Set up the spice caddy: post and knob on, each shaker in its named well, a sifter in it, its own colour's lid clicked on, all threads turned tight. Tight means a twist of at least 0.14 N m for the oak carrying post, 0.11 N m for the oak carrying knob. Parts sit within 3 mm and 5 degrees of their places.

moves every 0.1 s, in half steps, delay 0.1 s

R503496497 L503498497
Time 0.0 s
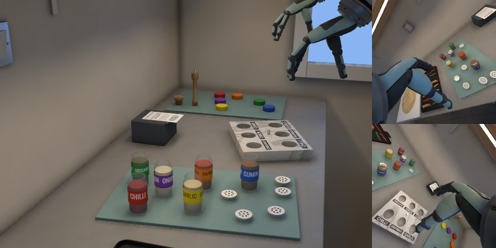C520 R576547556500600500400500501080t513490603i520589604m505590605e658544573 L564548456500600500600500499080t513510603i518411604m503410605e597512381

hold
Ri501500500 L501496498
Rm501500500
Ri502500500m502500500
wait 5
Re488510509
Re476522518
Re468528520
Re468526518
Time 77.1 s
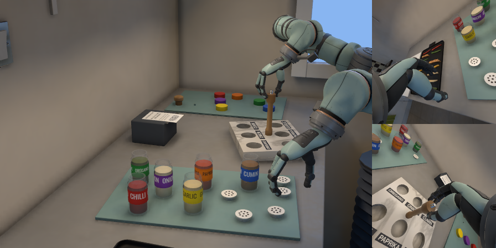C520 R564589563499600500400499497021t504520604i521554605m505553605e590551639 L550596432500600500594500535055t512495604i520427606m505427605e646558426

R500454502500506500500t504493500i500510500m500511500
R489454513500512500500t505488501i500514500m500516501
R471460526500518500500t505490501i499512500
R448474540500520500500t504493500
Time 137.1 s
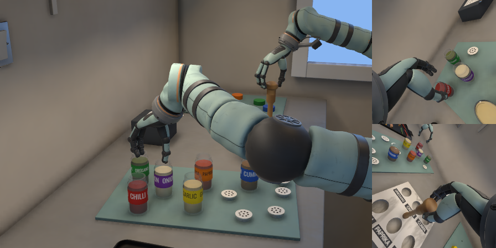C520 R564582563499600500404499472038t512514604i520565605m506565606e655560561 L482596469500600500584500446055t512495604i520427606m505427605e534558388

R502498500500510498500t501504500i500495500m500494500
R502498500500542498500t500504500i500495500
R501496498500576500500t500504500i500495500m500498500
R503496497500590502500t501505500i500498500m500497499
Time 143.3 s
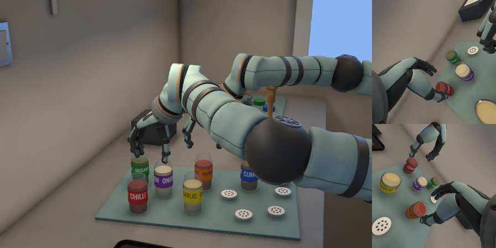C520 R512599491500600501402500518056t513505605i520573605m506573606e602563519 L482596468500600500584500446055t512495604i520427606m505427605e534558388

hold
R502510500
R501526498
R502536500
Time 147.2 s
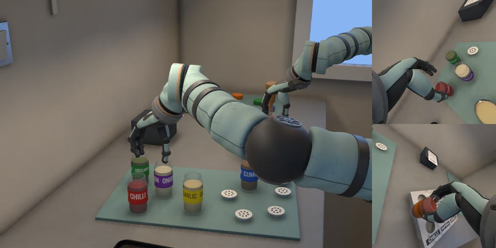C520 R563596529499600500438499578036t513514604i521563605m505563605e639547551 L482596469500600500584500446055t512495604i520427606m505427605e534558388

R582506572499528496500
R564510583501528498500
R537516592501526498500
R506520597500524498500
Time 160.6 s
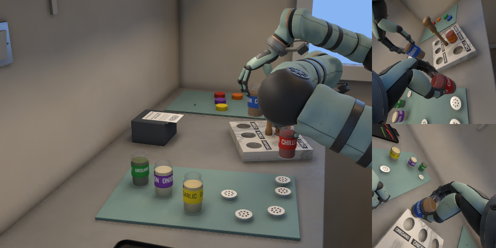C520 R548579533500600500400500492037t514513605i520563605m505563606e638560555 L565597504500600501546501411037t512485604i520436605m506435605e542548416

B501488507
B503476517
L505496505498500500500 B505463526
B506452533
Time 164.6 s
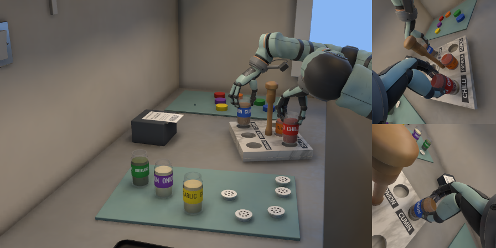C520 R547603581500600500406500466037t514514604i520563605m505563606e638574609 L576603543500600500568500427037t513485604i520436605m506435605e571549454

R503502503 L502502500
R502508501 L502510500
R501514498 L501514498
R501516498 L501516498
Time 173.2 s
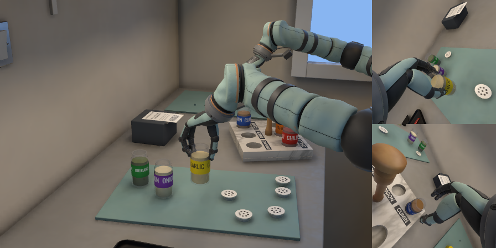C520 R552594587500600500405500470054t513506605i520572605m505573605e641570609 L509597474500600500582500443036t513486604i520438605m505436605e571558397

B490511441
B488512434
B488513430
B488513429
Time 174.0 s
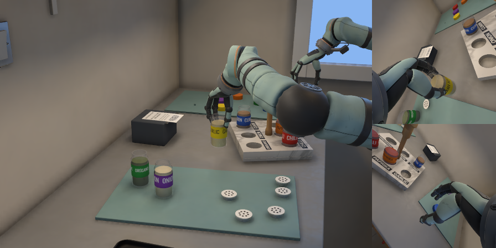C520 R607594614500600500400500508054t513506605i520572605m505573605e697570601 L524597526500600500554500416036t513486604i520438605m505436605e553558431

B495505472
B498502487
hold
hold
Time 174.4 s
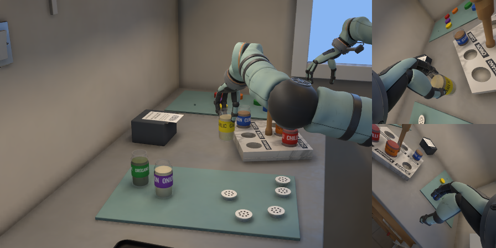C520 R618594616500600500401500515054t513506605i520572605m505573605e709570596 L529596534500600500548500412036t513486604i520438605m505436605e550558440

hold
hold
Lt500479495
hold
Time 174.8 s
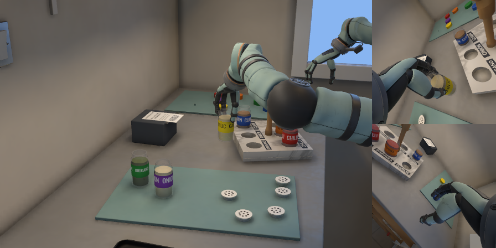C520 R617594616500600500401500515054t513506605i520572605m505573605e709570596 L529597534500600500548500413036t513486604i520438605m505436605e550558440

hold
L507486521500498500500
L516474548500496500500
L523462568500494500500
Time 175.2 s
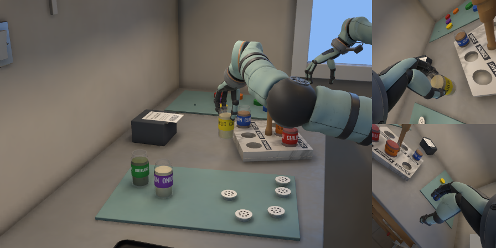C520 R617594616500600500401500515054t513506605i520572605m505573605e709570596 L529596536500600500549500413036t512486604i520438605m505436605e550558442

L527454582500494500500
L528450588500494502500
L531452589500492502500
L538456587502492501500
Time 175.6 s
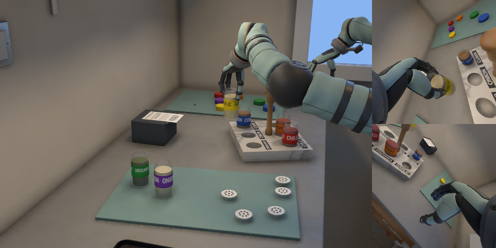C520 R617594616500600500401500515054t513506605i520572605m505573605e709570596 L535586556501600499553499415036t512486604i520438605m505436605e554554460

L550460582502492501500
L561468578502490501500
L568478574502490501500
L571494563500490502500
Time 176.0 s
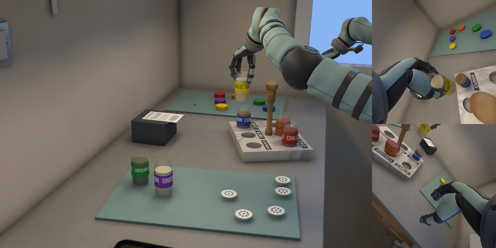C520 R617594616500600500401500515054t513506605i520572605m505573605e709570596 L544580572501600500558500419036t512486604i520438605m505436605e565551480

L574512549500490502500e553498555
L572536533502490500500
L570556517502490500500
L563574503502490500500
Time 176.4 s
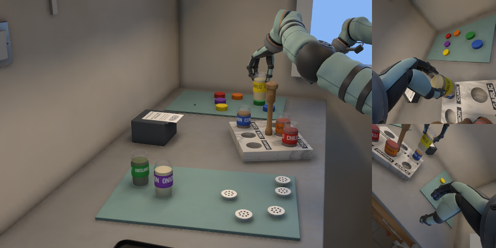C520 R618594616500600500401500515054t513506605i520572605m505573605e709570596 L562585585500600500565500424036t512486604i520438605m505436605e575550492

L552578493500492500500
L541564490500494500500
L528544489
L514522490500498500500
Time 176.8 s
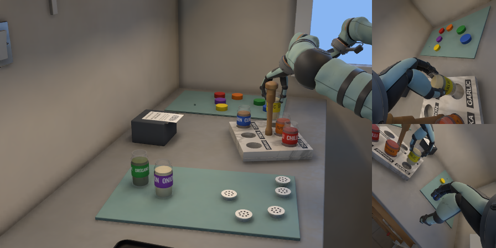C520 R617594616500600500401500515054t513506605i520572605m505573605e709570596 L572600585500600500569500428036t512486604i520438605m505436605e575554493

hold
L499496496500500498500
hold
Lt502479496
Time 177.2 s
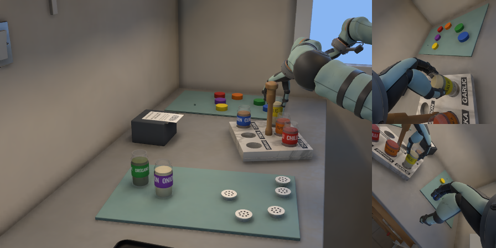C520 R618594616500600500401500515054t513506605i520572605m505573605e709570596 L574603584500600500570500428036t512486604i520438605m505436605e574555493

hold
hold
L500494494
L499494494
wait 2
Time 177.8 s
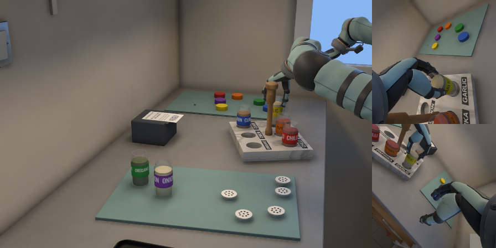C520 R618594616500600500401500515054t513506605i520572605m505573605e709570596 L573603584500600500570500428036t512486605i520438605m505436605e574555493

L501496496
hold
L501498496
L499502496
L500508498
L500512498
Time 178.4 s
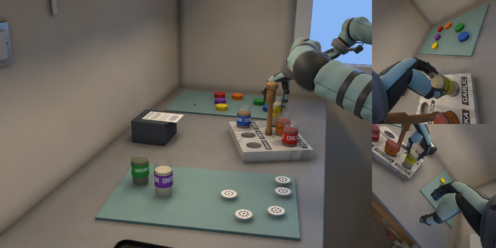C520 R618594616500600500401500515054t513506605i520572605m505573605e709570596 L573603584500600500570500428036t512486605i520438605m505436605e574555493

L501516496
L501518496
L499522496
L495528495
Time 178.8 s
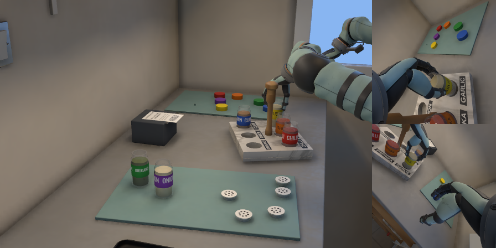C520 R618594616500600500401500515054t513506605i520572605m505573605e709570596 L574606584500600501570500428036t513487605i520439605m505437605e574557493

L493528496t501478495m500509499e501510504
Lm500510498
hold
hold
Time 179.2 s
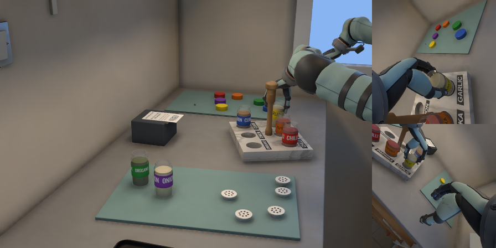C520 R618594616500600500401500515054t513506605i520572605m505573605e709570596 L574608584500600501570500428037t516489605i521440605m505439604e574557494

L493496496
L492482494
L495470495
L501462496
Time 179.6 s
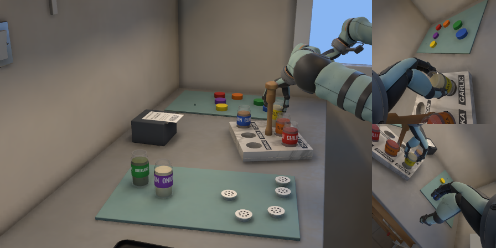C520 R617594616500600500401500515054t513506605i520572605m505573605e708570596 L573607584500600500570500428037t515488605i521439605m505438605e574557493

L505472495
L505486495t502478496i498510498m499511497
hold
hold
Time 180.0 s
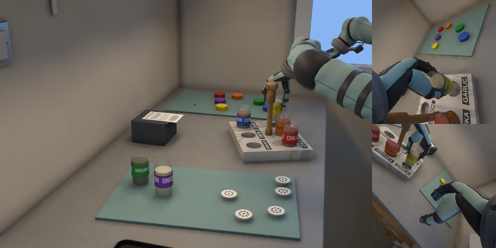C520 R618594616500600500401500515054t513506605i520572605m505573605e709570596 L573602584500600500570500428037t514488605i520439605m505438605e574554493

hold
hold
L507498496
L511502495
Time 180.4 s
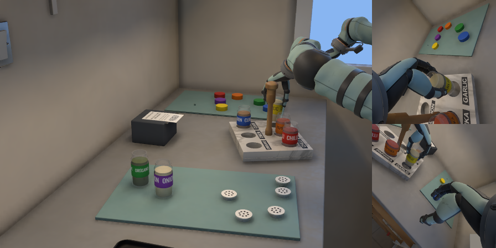C520 R617594616500600500401500515054t513506605i520572605m505573605e709570596 L573603584500600500570500428037t515488605i520439605m504438605e574554493

L509508496
L505510497
hold
L499498496
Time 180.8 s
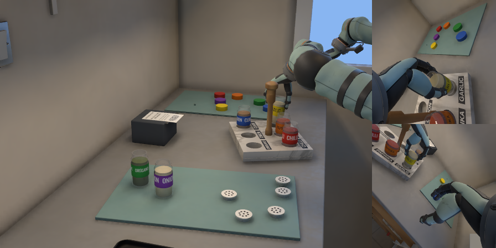C520 R618594616500600500401500515054t513506605i520572605m505573605e709570596 L575605584500600500570500428037t515488605i520439605m504438605e575555493

hold
L501496496
hold
L501500496
L501506496
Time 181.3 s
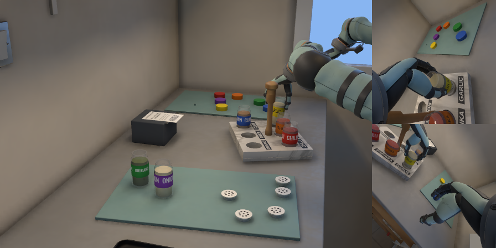C520 R618594616500600500401500515054t513506605i520572605m505573605e709570596 L575605584500600500570500428037t515488605i520439605m504438605e574555493

L501514496
L501520496
L499522496
L500518498
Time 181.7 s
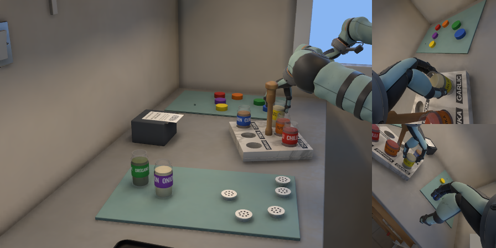C520 R618594616500600500401500515054t513506605i520572605m505573605e709570596 L575609584500600500570500428037t515488605i520439605m504438605e574557493

L501510498
L501500496
hold
hold
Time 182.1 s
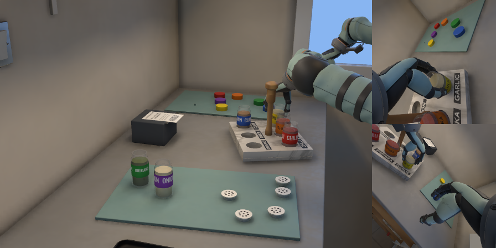C520 R618594616500600500401500515054t513506605i520572605m505573605e709570596 L575611584500600500570500428037t515488605i520439605m504438605e574558494

L501488498
L501474498
L500466498
L499468496m501511496
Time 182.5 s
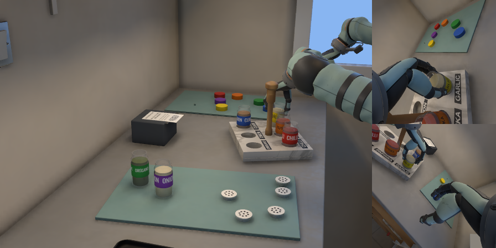C520 R617594616500600500401500515054t513506605i520572605m505573605e709570596 L575609584500600500570500428037t515488605i520438605m504438605e574557494

L501480496
hold
L499496496
hold
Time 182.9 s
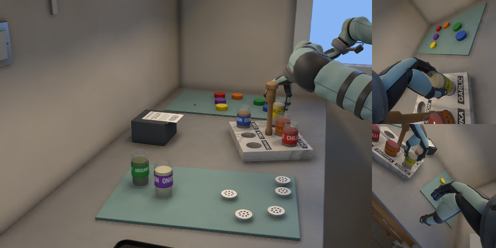C520 R618594616500600500401500515054t513506605i520572605m505573605e709570596 L575605584500600500570500428037t515488605i520439605m505438605e574556493

hold
hold
L501498496
L500500494
L499510494
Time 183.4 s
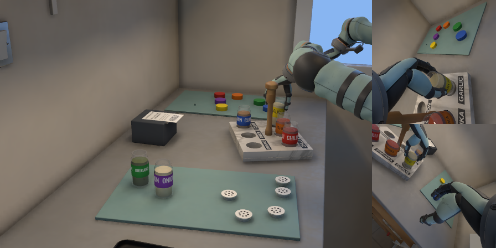C520 R618594616500600500401500515054t513506605i520572605m505573605e709570596 L575606584500600500570500428037t515488605i520439605m505438605e574556493

L499518496
L501520498
L501516498
L501508496
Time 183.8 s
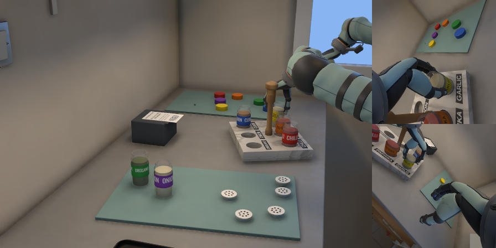C520 R617594616500600500401500515054t513506605i520572605m505573605e709570596 L575609584500600500570500428037t515488605i520439605m505438605e574558493

hold
hold
hold
Lt500489499i499506499m500506498
L500498498500502500500t500501500i500501500m500501500
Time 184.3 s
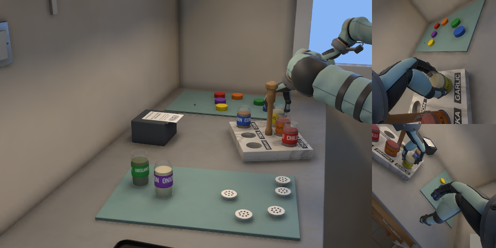C520 R618594616500600500401500515054t513506605i520572605m505573605e709570596 L575611584500600500570500428037t515488605i520439605m505438605e574558493

Li500499500m500499500
L501498496t500501500i500498500m500498500
Lt500501500i500497500m500497500
L501494496t500502500i500497500m500497500
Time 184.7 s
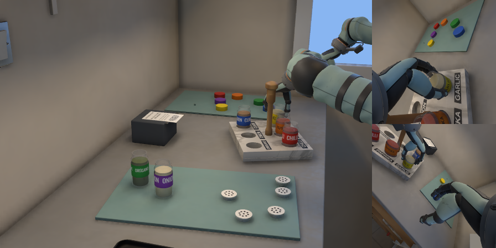C520 R618594616500600500401500515054t513506605i520572605m505573605e709570596 L575611584500600500569500428041t515490605i520437605m505436605e573559493

L501478496t499507500i500490500m500490500
L501458496t499505500
L499442496t498503500
L499428496m500498500e513470501
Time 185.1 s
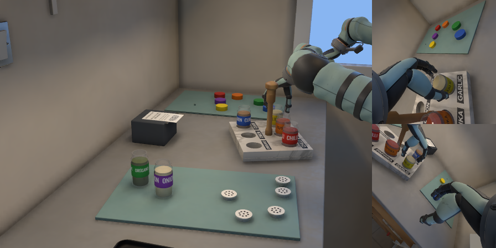C520 R617594616500600500401500515054t513506605i520572605m505573605e709570596 L575606584500600500569500428055t514495605i520428606m505427605e574557493

L496412491500502500500e512462497
L492400485500504500500e507460486
L483400473500506500500
L472406462500508500500
